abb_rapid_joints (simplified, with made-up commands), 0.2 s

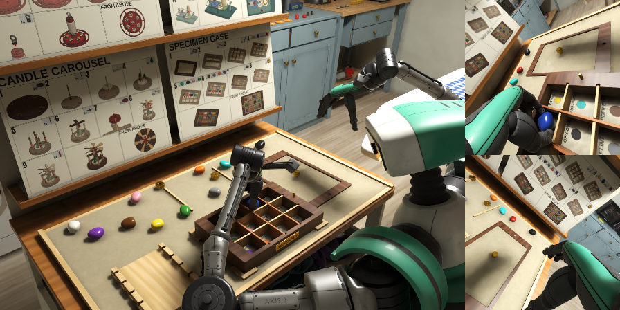R joints 145 73 -83 120 91 -92 47, 497 -255 185, 2 1 -100, 100 1 2, 96, tips 15 -12 123, 21 106 124, 4 106 125, -13 107 122, -28 104 102. L joints 95 50 -55 118 82 -79 14, 525 81 49, -1 0 -100, -65 76 0, 18, tips 15 -24 124, 15 -69 125, 6 -45 63, -10 -42 56, -22 -42 51. Torso joints 80. Base. Camera -51 763 709, 60 -62 -50, -72 -70 1
T_ROB_R: MoveAbsJ [145.2,73.0,-83.4,120.2,90.6,-92.4,46.9], v10, fine, tool0;
T_ROB_R: g_MoveTo 96.0;
T_ROB_R: Set_thumb [15.0,-12.1,123.1];
T_ROB_R: Set_index [21.1,105.7,124.2];
T_ROB_R: Set_middle [4.0,106.3,125.3];
T_ROB_R: Set_ring [-12.5,106.8,121.6];
T_ROB_R: Set_little [-28.2,104.4,102.2];
T_ROB_L: MoveAbsJ [94.8,49.8,-54.7,117.8,81.9,-78.7,14.1], v10, fine, tool0;
T_ROB_L: g_MoveTo 18.1;
T_ROB_L: Set_thumb [14.6,-23.6,124.2];
T_ROB_L: Set_index [15.1,-68.8,125.5];
T_ROB_L: Set_middle [6.5,-44.8,62.7];
T_ROB_L: Set_ring [-10.1,-42.0,56.2];
T_ROB_L: Set_little [-22.0,-42.1,50.6];
Set_torso [80.4];
Set_base [0.0,0.0,0.0];

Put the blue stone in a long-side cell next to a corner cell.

T_ROB_R: Set_thumb [14.9,-11.9,123.1];
T_ROB_R: Set_index [21.1,105.6,124.2];
T_ROB_R: Set_middle [3.9,106.2,125.3];
T_ROB_R: Set_ring [-12.6,106.7,121.6];
T_ROB_R: Set_little [-28.2,104.3,102.2];
T_ROB_L: MoveAbsJ [95.3,49.5,-54.4,117.6,82.2,-79.2,14.2], v20, fine, tool0;
T_ROB_L: g_MoveTo 20.6;
T_ROB_L: Set_thumb [15.2,-22.3,124.2];
T_ROB_L: Set_index [15.2,-70.1,125.5];
T_ROB_L: Set_middle [6.5,-44.8,62.6];
T_ROB_L: Set_ring [-10.6,-41.5,56.9];
T_ROB_L: Set_little [-21.6,-42.1,50.5];
